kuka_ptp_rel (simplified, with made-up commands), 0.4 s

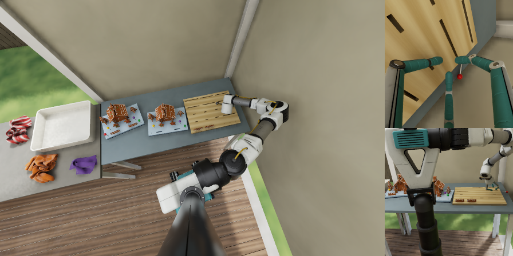R joints 79 73 -116 92 -150 49 -51, 525 -595 52, 47 -45 -75, 17 -79 59, 28, tips 0 -20 199, 18 10 199, -18 11 199. Torso joints 524. Base. Camera 26 -34 1185, 33 -14 -93, -40 -92 0

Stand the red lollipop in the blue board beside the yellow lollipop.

PTP_REL {A1 -4.30, A2 1.03, A3 1.93, A4 -17.10, A5 15.43, A6 -16.04, A7 2.39}
GRIP(28.1)
